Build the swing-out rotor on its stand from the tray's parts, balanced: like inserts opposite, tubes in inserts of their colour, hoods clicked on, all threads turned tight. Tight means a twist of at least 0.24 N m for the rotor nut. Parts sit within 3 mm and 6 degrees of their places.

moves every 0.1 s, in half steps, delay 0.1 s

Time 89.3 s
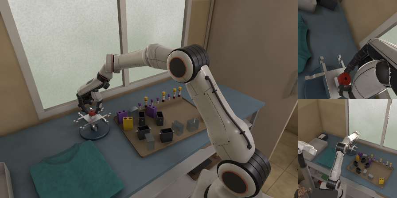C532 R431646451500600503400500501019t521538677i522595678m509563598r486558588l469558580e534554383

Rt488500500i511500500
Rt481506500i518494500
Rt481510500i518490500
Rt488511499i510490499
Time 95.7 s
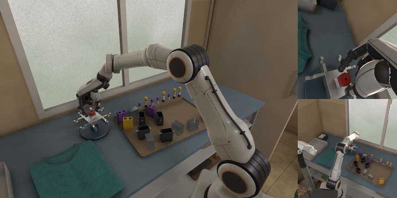C532 R431646451500600503400500501005t499548677i543586678m509563598r486558588l469558580e534554383

Rt509511499i493489497
Rt509506500i495493498
Rt510505500i495494498
Rt511504499i494495498
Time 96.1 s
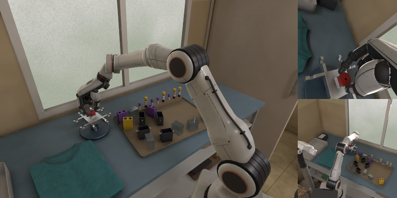C532 R431646451500600503400500501002t502550677i539583678m509563598r486558588l469558580e534554383

Rt513504499i493496498
Rt514505498i492495497
Rt515506498i491495497
Rt515508497i491493497
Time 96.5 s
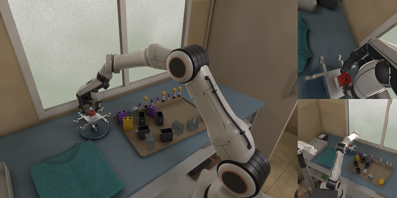C532 R431646451500600503400500501010t508544677i533588678m509563598r486558588l469558580e534554383

Rt514510497i492492497
Rt512511497
Rt506499500i497502500
Rt503496500i499505500
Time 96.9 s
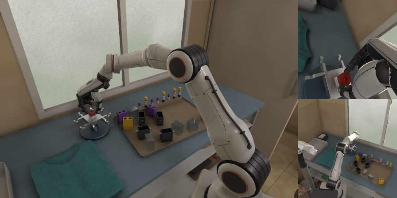C532 R431646451500600504400500501016t519540677i522592678m509563598r486558588l469558580e534554383

Rt501496500i500505500
Rt494498500i507503500
Rt485503500i514498500
Rt480508500i519492500
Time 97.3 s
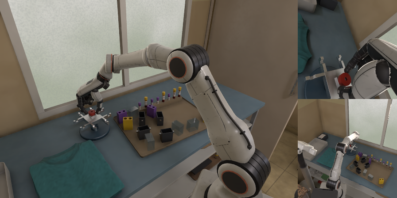C532 R431646451500600503400500501022t518536677i526597678m509563598r486558588l469558580e534554383

Rt483510500i516490500
Rt493510500i507490500
Rt503511499i498489498
Rt509512499i493488497
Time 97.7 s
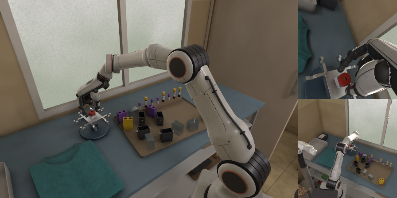C532 R431646451500600503400500501005t499547677i543585678m509563598r486558588l469558580e534554383

Rt510508500i494492498
Rt510506500
Rt511506499i494494498
Rt513506498i493494497
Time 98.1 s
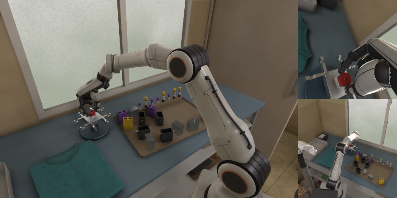C532 R431646451500600503400500501004t503548677i539584678m509563598r486558588l469558580e534554383

Rt514506498i491495497
Rt515507498i490494497
Rt515508498i490493497
Rt514509497i492492497
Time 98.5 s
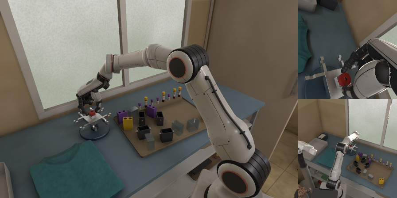C532 R431646451500600503400500501012t511543677i530590679m509563598r486558588l469558580e534554383

Rt512510497i494491497
Rt508499500i496501500
Rt506496500i497504500
Rt506495500i499506500
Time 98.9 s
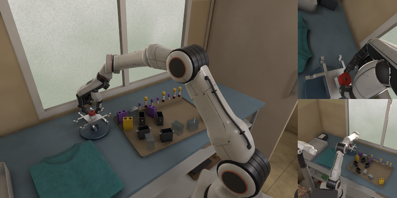C532 R431646451500600503400500501018t519539677i522593678m509563598r486558588l469558580e534554383

Rt498497500i503504500
R501500498t488501500i511500500
Rt481506500i518494500
Rt481510500i518490500
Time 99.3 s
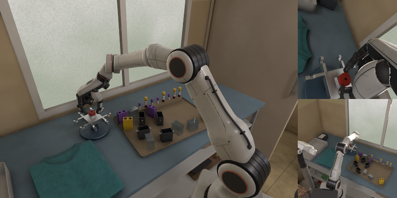C532 R431646451500600503400500501021t513537677i529596679m509563598r486558588l469558580e534554383

Rt489511500i511490500
R503498499t499511500i501490499
Rt508512499i495489497
Rt509511499i493489497
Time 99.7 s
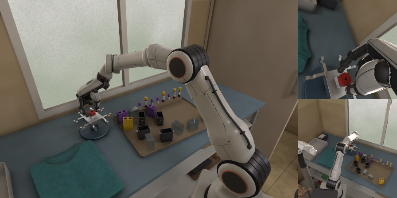C532 R431646451500600503400500501003t500549677i542584678m509563598r486558588l469558580e534554383

Rt510506500i495493498
Rt511505500i494494498
Rt512505499i493494497
Rt514504498i492495497
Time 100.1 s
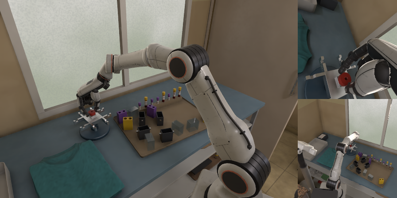C532 R431646451500600503400500501003t501549676i539584678m509563598r486558588l469558580e534554383

Rt517504498i491495497
Rt519505498i491494497
Rt518505499i491493498
Rt518507499i493492498
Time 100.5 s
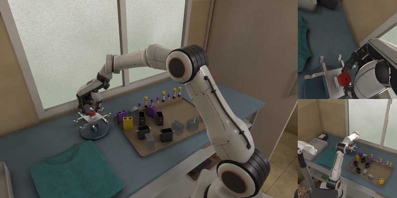C532 R431646451500600503400500501010t509544675i529589678m509563598r486558588l469558580e534554383

Rt513509498i495491497
Rt509506499i498493498
Rt507499500i498501499
Rt507494500i499506500
